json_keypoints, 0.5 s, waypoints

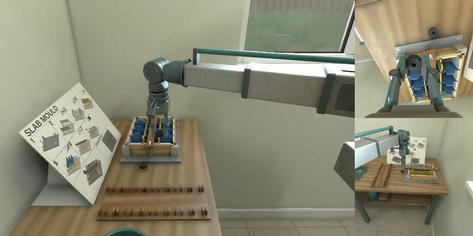R 380 693 148, 0 0 -100, 13 99 0, 28. Base. Camera -334 623 567, 89 1 -45, 1 -100 1
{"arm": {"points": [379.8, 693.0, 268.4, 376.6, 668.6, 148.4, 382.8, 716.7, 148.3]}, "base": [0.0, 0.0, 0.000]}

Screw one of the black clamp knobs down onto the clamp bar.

{"arm": {"points": [401.1, 728.4, 262.4, 408.2, 721.5, 142.4, 394.3, 736.4, 142.4]}, "base": [-0.4, 0.0, 0.000]}
